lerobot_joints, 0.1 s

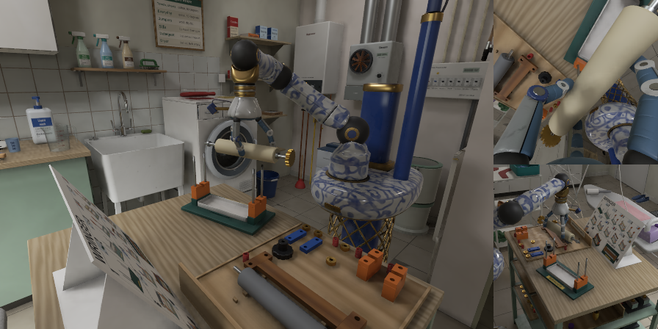R joints 68 56 98 93 -56 94 -164, 496 -114 254, 1 0 -100, -97 -23 -1, 100, tips 0 -11 148, 71 43 145, -67 43 144. Torso joints 568. Base. Camera 999 416 444, -66 -68 -30, -72 69 1
{"j1.pos": 67.7, "j2.pos": 56.4, "j3.pos": 97.7, "j4.pos": 92.9, "j5.pos": -56.1, "j6.pos": 94.3, "j7.pos": -164.2, "grip.pos": 71, "thumb_x.pos": 0.0, "thumb_y.pos": -11.4, "thumb_z.pos": 148.2, "index_x.pos": 71.0, "index_y.pos": 43.0, "index_z.pos": 144.5, "middle_x.pos": -67.3, "middle_y.pos": 43.2, "middle_z.pos": 144.4, "t1.pos": 567.6, "forward.pos": 0.0, "left.pos": 0.0, "turn_left.pos": 0.0}

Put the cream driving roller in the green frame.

{"j1.pos": 67.8, "j2.pos": 56.4, "j3.pos": 97.8, "j4.pos": 92.6, "j5.pos": -56.0, "j6.pos": 94.5, "j7.pos": -164.4, "grip.pos": 60, "thumb_x.pos": 0.0, "thumb_y.pos": 3.9, "thumb_z.pos": 140.0, "index_x.pos": 72.3, "index_y.pos": 37.5, "index_z.pos": 145.5, "middle_x.pos": -60.3, "middle_y.pos": 32.2, "middle_z.pos": 147.5, "t1.pos": 567.8, "forward.pos": -0.1, "left.pos": -3.7, "turn_left.pos": 0.0}
